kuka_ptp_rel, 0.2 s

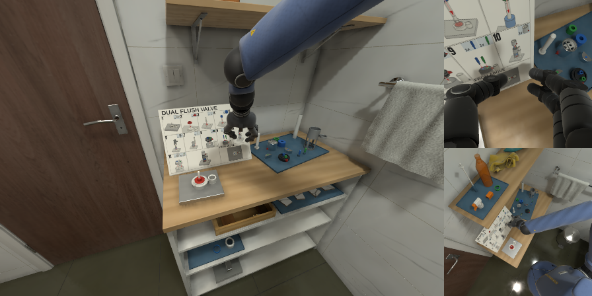R joints 146 4 -127 114 -47 5 -83, 760 106 155, 57 5 -82, 14 -99 4, 36, tips 0 -30 176, 15 29 178, -15 29 178. Torso joints 421. Base. Head 16 31. Camera 142 23 461, 83 23 -51, 27 -96 0

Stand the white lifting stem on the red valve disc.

PTP_REL {A1 -2.16, A2 3.17, A3 0.80, A4 0.25, A5 -1.10, A6 -3.94, A7 -10.49}
